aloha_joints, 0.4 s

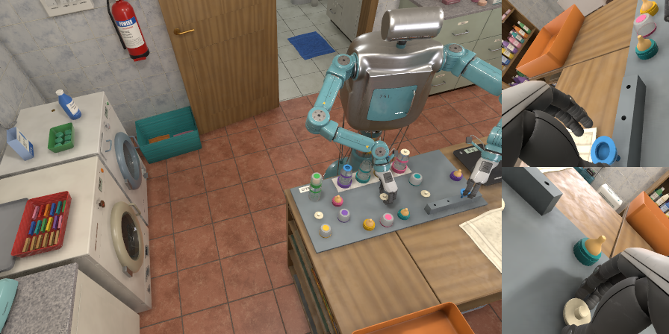R joints 80 35 -94 97 40 -59 65, 553 -116 887, 0 0 -100, 98 22 0, 32, tips 15 22 125, 22 69 126, 4 68 126. L joints 87 40 -83 85 73 -53 15, 605 171 981, 0 0 -100, -84 54 0, 47, tips 15 -16 124, 21 -78 126, 4 -78 125. Torso joints 322. Base. Camera 1315 -613 2063, -64 -5 -76, 3 100 -9
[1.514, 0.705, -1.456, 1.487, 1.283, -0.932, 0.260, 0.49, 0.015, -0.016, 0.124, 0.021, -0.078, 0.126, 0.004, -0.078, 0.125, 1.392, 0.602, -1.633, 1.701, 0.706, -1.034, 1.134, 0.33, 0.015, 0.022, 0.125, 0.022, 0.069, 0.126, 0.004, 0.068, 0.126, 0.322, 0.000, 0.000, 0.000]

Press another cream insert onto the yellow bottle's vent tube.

[1.514, 0.705, -1.456, 1.487, 1.283, -0.933, 0.260, 0.48, 0.015, -0.016, 0.124, 0.020, -0.078, 0.125, 0.005, -0.078, 0.125, 1.462, 0.634, -1.588, 1.794, 0.788, -1.131, 1.114, 0.30, 0.016, 0.024, 0.124, 0.022, 0.067, 0.125, 0.004, 0.068, 0.125, 0.322, 0.000, 0.000, 0.000]
